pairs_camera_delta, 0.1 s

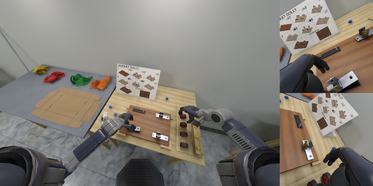R 308 170 645, -1 65 76, -42 -69 59, 54, tips 15 13 125, 24 81 126, 6 81 125, -10 40 66, -22 39 60. L -72 221 670, 18 66 73, -17 75 -64, 51, tips 15 -14 124, 24 -80 126, 7 -80 125, -10 -40 66, -21 -39 59. Base. Head 0 49. Camera 758, 0 -66 -75

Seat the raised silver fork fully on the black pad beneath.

R: position x=+0 y=+0 z=+0 grip=+1 thumb thumb_x=+0 thumb_y=+0 thumb_z=+0 index index_x=+0 index_y=+0 index_z=+0 middle middle_x=+0 middle_y=+0 middle_z=+0 little little_x=+0 little_y=+0 little_z=+0 | L: position x=+0 y=+4 z=+4 rotation rx=+0.0 ry=+0.0 rz=+0.0 grip=+1 thumb thumb_x=+0 thumb_y=+0 thumb_z=+0 index index_x=+0 index_y=+0 index_z=+0 middle middle_x=+0 middle_y=+0 middle_z=+0 ring ring_x=+0 ring_y=+0 ring_z=-1 little little_x=+0 little_y=+0 little_z=+0 | base forward=+0 left=+0 turn_left=+0.0 | head pan=-0.1 tilt=-0.1
